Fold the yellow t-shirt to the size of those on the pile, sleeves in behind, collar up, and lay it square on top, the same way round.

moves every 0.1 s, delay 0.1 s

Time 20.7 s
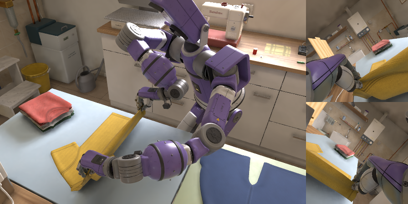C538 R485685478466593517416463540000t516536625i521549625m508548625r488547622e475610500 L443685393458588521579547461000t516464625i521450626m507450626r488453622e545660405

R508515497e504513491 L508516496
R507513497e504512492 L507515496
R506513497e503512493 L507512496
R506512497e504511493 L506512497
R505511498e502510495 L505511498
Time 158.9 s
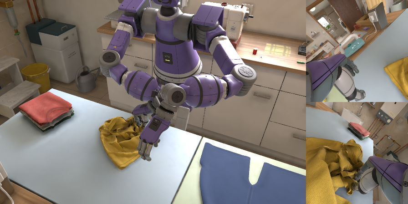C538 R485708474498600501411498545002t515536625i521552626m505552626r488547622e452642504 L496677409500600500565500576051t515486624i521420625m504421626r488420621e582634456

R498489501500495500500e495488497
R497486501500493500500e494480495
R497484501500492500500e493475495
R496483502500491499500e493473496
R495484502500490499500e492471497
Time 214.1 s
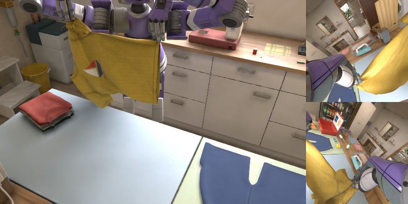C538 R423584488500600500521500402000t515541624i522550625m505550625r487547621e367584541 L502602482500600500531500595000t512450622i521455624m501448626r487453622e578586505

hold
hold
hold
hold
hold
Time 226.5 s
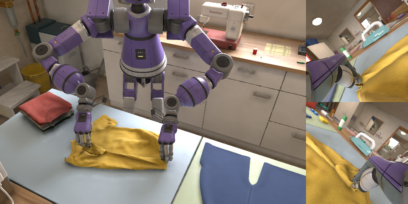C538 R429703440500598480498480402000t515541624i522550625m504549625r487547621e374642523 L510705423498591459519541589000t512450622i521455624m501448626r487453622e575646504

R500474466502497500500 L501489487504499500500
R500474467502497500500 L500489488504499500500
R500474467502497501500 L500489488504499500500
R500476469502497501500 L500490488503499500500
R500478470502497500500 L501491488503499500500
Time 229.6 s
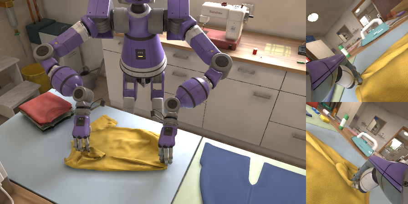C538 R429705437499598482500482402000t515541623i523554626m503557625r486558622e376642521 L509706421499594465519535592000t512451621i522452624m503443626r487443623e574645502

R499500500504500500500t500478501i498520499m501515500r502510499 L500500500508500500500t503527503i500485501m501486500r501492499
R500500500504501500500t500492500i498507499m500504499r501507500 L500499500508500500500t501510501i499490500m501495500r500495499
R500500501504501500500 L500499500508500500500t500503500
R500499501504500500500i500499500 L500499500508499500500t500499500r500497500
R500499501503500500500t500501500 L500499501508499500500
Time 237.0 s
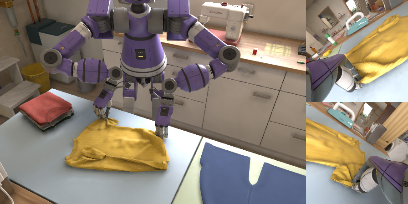C538 R440709491497600495440494420000t514537626i521551626m503550626r487547621e384644512 L507709461499600494522506597001t515463625i521446626m504448626r487451622e583638507

Rt503526489i498486494m501491495 Lm500501499
Rt505538481i497478490m502487493 Lt502482494i499511496m500506497
Rt506540478i498477488 Lt504468486i498519492m501510495
Rm503487493 Lt506459477i497526487m501514492
Rt506539479 Lm501513493
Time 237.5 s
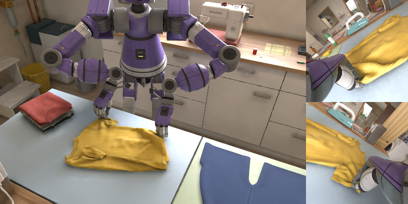C538 R440709491497600495440494420000t515540624i521548625m502548626r487547621e384644512 L507709461499600494522506597000t515463626i521449626m504450626r487453622e583638507

hold
Rt505538479e502496496
L500503501
Re503494495
hold
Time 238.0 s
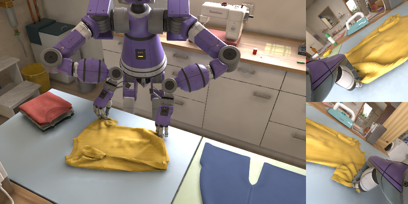C538 R440709491496600495440494420000t515541624i522549625m502549626r487547621e385643511 L507709461499600494522506597000t516462625i522449626m506450626r487453622e583638507

R500502499e503494495
Re503494494
hold
Re503495495
L500503502
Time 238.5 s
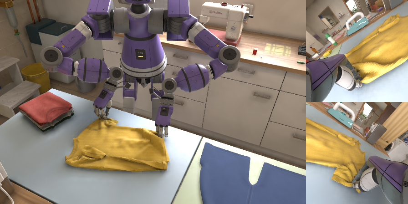C538 R440709491496600495440494420000t515541624i522549625m502549626r487547621e386640509 L507709461499600494522506597000t516462625i522449626m506450626r487453622e583639507

Re503495496
hold
hold
hold
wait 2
R498494499 L501498503
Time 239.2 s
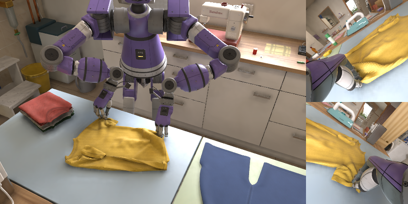C538 R440709491496600495440494420000t515541624i522549625m502549626r487547621e387637507 L507709461499600494522506597000t516462625i522449626m506450626r487453622e583639507

R497486498e498485498 L502493506
R496480496e498476495 L502489507
R496478495501499500500e495475498 L502487507
R496478494502497499500 L503488508500499500500
R495477492503495498500 L502488508501497500500
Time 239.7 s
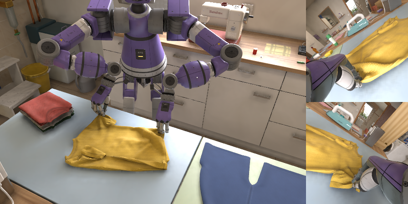C538 R438700489497600496441495419000t515542624i522549625m502549626r487547621e385630506 L508704464499600494522506597000t516462625i522449626m506450626r487453622e585637508

R495480491504492498500 L502491509502495500500
R495484490505490497500 L502492508501494500500
R496487490505491497500e482488517 L502494508501493500500
R496491491504492497500 L502496506502494499500
R498495495502495498500
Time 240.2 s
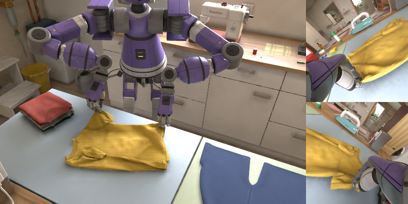C538 R436691484501600503453504412000t515542624i522549625m502549626r487547621e376620513 L509700469499600496512504599000t515462625i522449626m506450626r487453622e586636509

L500500501500499500500
Ri496477488
R500501500
L500500500
hold
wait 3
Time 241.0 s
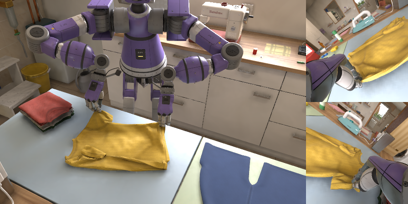C538 R436691483503600504456505410000t515542624i522549625m502549626r487547621e374619516 L509699469499600496511504599000t515462625i522449626m507450626r487453622e586636508

hold
Lt505459478
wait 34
R500499499500499500500
R499492495501498501500 L500498497501499500500
R499485489501497501500 L500495494501498500500
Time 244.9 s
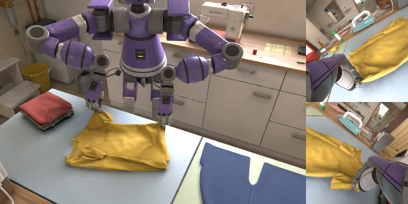C538 R436691483503600504457505410000t515542624i522549625m502549626r487547621e374619516 L509699469499600496511504599000t515462625i522449626m506450626r487453622e586636508

R498480484501495500500 L500493491501498500500
R498480482501494500500 L500494490502498500500
R498479480501494500500 L499494489502497500500e495493493
R498481478501493500500 L500495488502497500500
R498483476501492500500 L500496487503497499500
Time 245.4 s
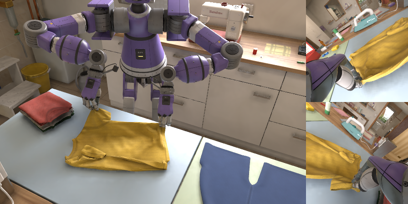C538 R435681475501600507464507407000t515543624i522549625m502549626r487547621e373612517 L509697465500600499507501600000t515462625i522449626m506450626r487453622e584634506

R498486474501491500500 L500497487503497499500
R498490472502491500500i496476488 L500497487503497500500
R498494471502491499500 L500498486503496500500
R499499471502491499500 L499500486503496500500
R498504470502491499500 L499502486503497500500
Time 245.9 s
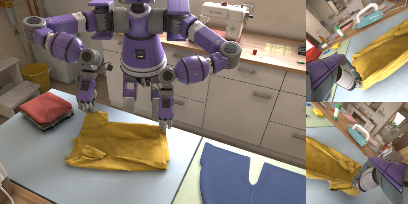C538 R434675462500599510479510403000t515543624i522549625m502549626r487547621e373609517 L509695458500600505501495600000t515462625i522449626m507450626r487453622e581632503

R498509470502491498500e509501490 L499503486504497500500
R499514470503491498500 L499505487504496499500
R499519471503491498500 L499508487504496499500
R500524471503491498500 L499510488504497499500
R500527471503491498500 L500510488503497500500
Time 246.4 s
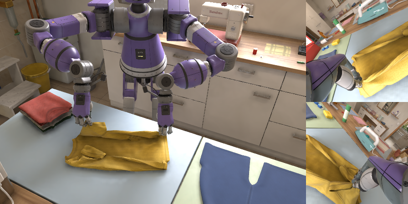C538 R433680446501599516496516401000t515543624i522549625m502549626r487547621e378610512 L509697451501599512494488599000t515462625i522449626m507450626r487453622e576632499

R501529472503492498500 L499511489503497500500e491501493
R501529475503493499500 L499511490504498500500
R500530477502493499500 L499511491503498499500
R500527480502494499500 L499509492502498499500
R500525484502495499500 L499509494502498500500
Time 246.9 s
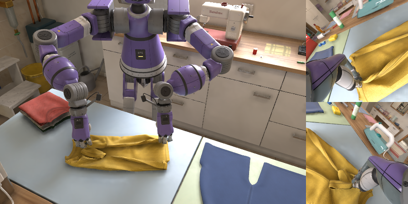C538 R433695432501598522511522403000t515543624i522549625m502549626r487547621e387619503 L508703446501598518489482598000t515462625i521449626m507450626r487453622e571634496

R501515490501497499500 L500506496502499500500
hold
R500501500
R499501501
hold
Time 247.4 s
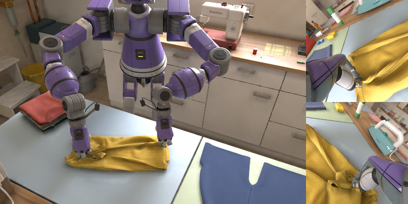C538 R433702428501597524516524404000t515543624i522549625m502549626r487547621e392624500 L508705444501598521488479597000t515462625i521449626m507450626r487453622e569635495

hold
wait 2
R500500499 L500500497
R500500497499500500500 L500500494499500500500
R500501496 L500501491
R500501496499500500500 L501501489499500500500
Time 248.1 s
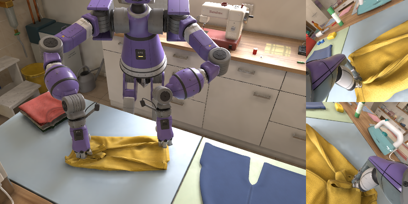C538 R433702427501597524516523404000t515543624i522549625m502549626r487547621e392624500 L508705443501598520488480597000t515462625i521449626m507450626r487453622e569635495

R501501496498500500500 L501501489498500500500
R500500496 L500501489
R500501496 L500501491
R500500496499500500500 L500501492499500500500
hold
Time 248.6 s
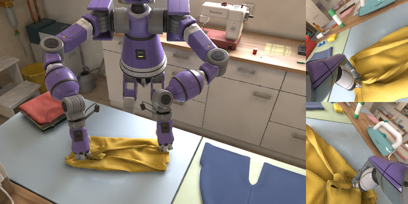C538 R433702425501598522516521404000t515543624i522549625m502549626r487547621e393625500 L508706438501598518488482598000t515462625i521449626m507450626r487453622e567636494

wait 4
L500500499
hold
hold
hold
R500501500497500500500t505535481i497478489m503488493r500501500 L500500500497500500500t505461479i497523488
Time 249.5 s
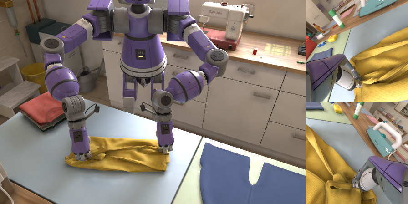C538 R433702425501598521516520403000t515543624i522549625m502549626r487547621e393625499 L508706436501598518488483598000t515462625i522449626m507450626r487453622e566636493

R500501501495500500500t503519490i499492496m502498496r499508501 L500500501494500500500t503476489i499509496m498503496r499492501
R500501501493500500500t501494499i501511500m501512500r500519501 L501501502493500500500t500502498i500491500m498487499r499482501
R500500501493500500500t500479501i500519501m501519501r500521501 L500500501494500501500t500517499i499482500m498481500r500478500
R500501501493500500500t500475501i499520500m501516499r501513500e494497504 L500501501494500501500t500520500i499479499m499484500r501486499
R500501501494500501500i498516499m501514499r501509499 L500501501494500500500m499488500r501491499
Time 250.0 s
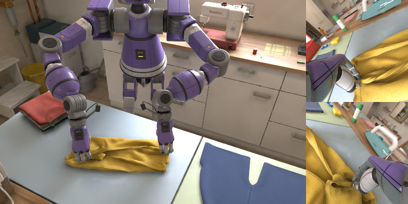C538 R433703425501599512515512402007t515538623i522558626m503560626r487563622e390625501 L508706436500600509488491599009t515464624i522442626m505439625r486437623e568637495

R500500500494500501500t500493500i499507499m500507499 L500501501493500500500t500505500i500494499r500495499
R500501501494500500500t500499500i500502500 L500500501494500500500m500497500
Rt500502500 L500500500496500500500i500501500
Ri500499500 L500500500
Rt500501500
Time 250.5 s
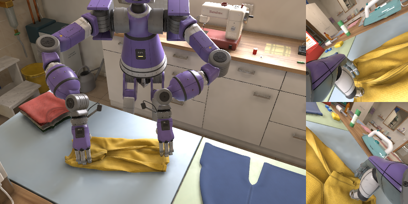C538 R433703425500600502515502401038t515520624i521573625m504573625r488572621e388624503 L508706436500600498488502599037t515479624i521427625m504427625r487427621e570638497

hold
hold
R500500497499500500500 L500500497e499497498
R500500494498500500500 L500500493499500500500e498497497
R500501492497500500500 L500500490498500500500e497499498
R501501492497500500500 L501500489498500500500e497500499
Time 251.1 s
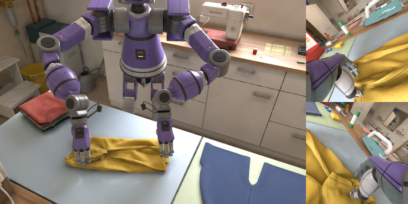C538 R433703423500600500515500401036t515521624i521572625m504573625r488572621e388625503 L508707434500600497488503599037t515479624i521428625m504427625r487427621e569638496

R501500491497500500500 L501499489498500500500e497500498
R502500491 L501500489e497500498
R501497491 L501496488e497498498
R501491491499501500500 L502490487499501500500e498494497
R502485493499502500500 L502483489500503500500
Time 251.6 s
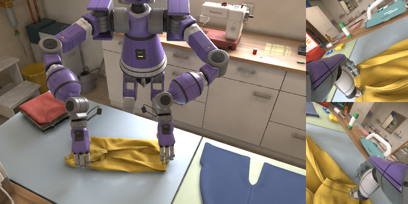C538 R434702418500600497515497401036t515521624i521572625m504573625r488572621e391626501 L509705428500600495488505599037t515479624i521428625m504427625r487427621e568637495

R502479495500503500500 L501478492500503500500
R502474497500504500500 L500472496500503500500
R502475499501505500500 L501473500501504500500
R503473501501505500500 L501472500501504500500
R504472502501505500500 L500473500502504500500e504483499
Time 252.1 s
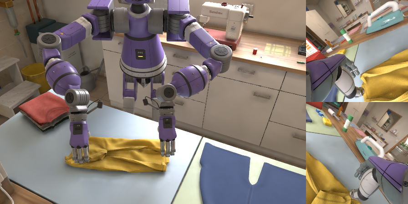C538 R435690416500600497508497400036t515521624i521572625m504573625r488572621e391621501 L509693425500600495495504600037t515479624i521428625m504427625r487427621e570631494

R504472504502505500500 L500472501502504500500
R504473504502505500500 L500473502502504500500
R504475505502504500500 L500476502503503500500
R503479504501504500500 L499480501502502500500
R502487502 L500487501
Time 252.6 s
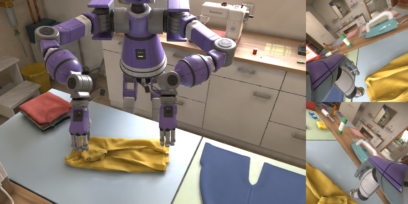C538 R437676419500600500500500400036t515521624i521572625m504573625r488572621e390613501 L509679426500600499501501600037t515479624i521428625m504427625r487427621e572624494

R500496501 L500496501501501500500
hold
R500500500
hold
B500502497
B500505492
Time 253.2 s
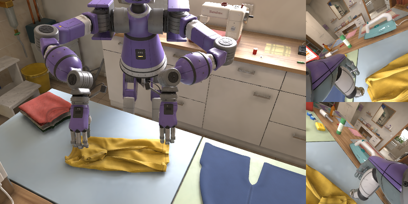C538 R437674419500600500498500400036t515521624i521572625m504573625r488572621e390612501 L509677427500600500502500600037t515479624i521428625m504427625r487427621e572622494

B500509485
B500513479
B500516473
B501520467
B501523462
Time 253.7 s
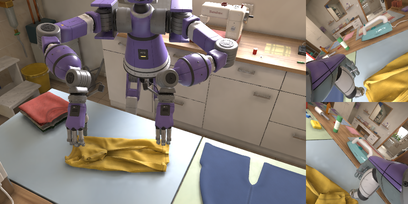C538 R433674422500600500492500400036t515521624i521572625m504573625r488572621e391612507 L505677425500600500508500600037t515479624i521428625m504427625r487427621e572622489

B501525457
B501528452
B501530449
B501534444
B501536441
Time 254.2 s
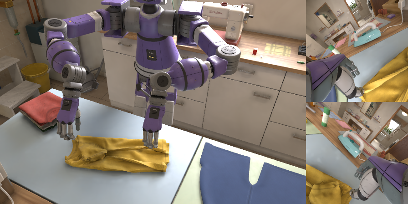C538 R423674430500600500477500403036t515521624i521572625m504573625r488572621e395612520 L495677422500600500524500597037t515479624i521428625m504427625r487427621e571622474

B502537439
B502538436
B502539433
B502539434
B502540433
